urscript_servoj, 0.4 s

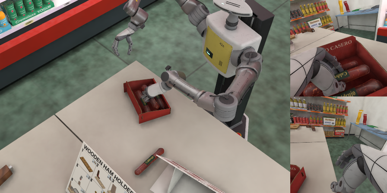R joints 124 93 -122 120 -108 37 -89, 584 -282 162, 23 42 -88, 94 -34 9, 47, tips 14 20 134, 25 82 135, 6 82 135, -12 83 131. L joints 87 51 -79 113 -123 56 -88, 570 -11 46, -2 -36 -93, -99 14 -3, 26, tips 15 -27 134, 26 -69 136, 6 -70 135, -12 -69 131. Torso joints 604. Base. Camera 1235 1050 1512, -33 -55 -76, -86 51 0
servoj([2.1676, 1.6151, -2.1232, 2.0858, -1.8817, 0.6505, -1.5498]) # right
rq_move(140) # right
set_thumb([0.014, 0.020, 0.134]) # right
set_index([0.025, 0.082, 0.135]) # right
set_middle([0.006, 0.082, 0.135]) # right
set_ring([-0.012, 0.083, 0.131]) # right
servoj([1.5264, 0.8897, -1.3812, 1.9788, -2.1383, 0.9751, -1.5334]) # left
rq_move(192) # left
set_thumb([0.015, -0.027, 0.134]) # left
set_index([0.026, -0.069, 0.136]) # left
set_middle([0.006, -0.070, 0.135]) # left
set_ring([-0.012, -0.069, 0.131]) # left
set_torso([0.604])
set_base([0.000, 0.000, 0.0000])

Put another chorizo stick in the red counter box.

servoj([2.1651, 1.6118, -2.1238, 2.0816, -1.8803, 0.6476, -1.5509]) # right
rq_move(139) # right
set_thumb([0.013, 0.019, 0.134]) # right
set_index([0.024, 0.082, 0.135]) # right
set_middle([0.006, 0.083, 0.135]) # right
servoj([1.4984, 0.8737, -1.3854, 1.9653, -2.2182, 0.9599, -1.5158]) # left
rq_move(228) # left
set_thumb([0.012, -0.056, 0.124]) # left
set_index([0.024, -0.054, 0.131]) # left
set_middle([0.006, -0.062, 0.132]) # left
set_ring([-0.012, -0.064, 0.129]) # left
set_base([0.000, 0.000, -0.0001])
